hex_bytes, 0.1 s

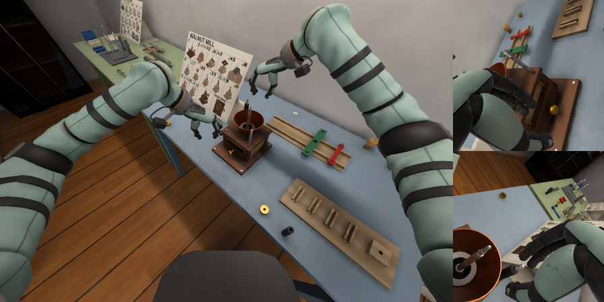R 110 274 436, -1 100 3, -85 -3 52, 29, tips 12 19 104, 18 60 105, 4 60 105. L -61 349 322, 0 100 1, -99 0 -16, 34, tips 13 -16 105, 17 -63 106, 3 -63 105. Base. Head 0 43. Camera 515, 0 80 60, 100 0 0

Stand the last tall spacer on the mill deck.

8726F0827803802816A578008008008008008008008008008F474E84480080080092B800800800800800800800800800800800800800800
